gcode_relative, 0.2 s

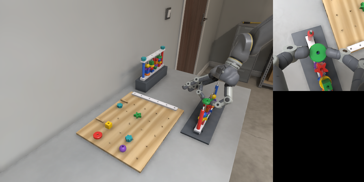R 494 -176 155, 33 42 -84, 88 -45 11, 31, tips 0 -30 158, 30 109 168, 0 25 160, -30 110 169. Base. Camera 469 536 595, 40 -76 -52, -88 -47 1

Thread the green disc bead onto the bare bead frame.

G91 G1 X-0.1 Y1.1 Z-0.9 A0.0 B0.0 C0.0 S16.5
M100 (ring) 0.0 2.2 -2.3
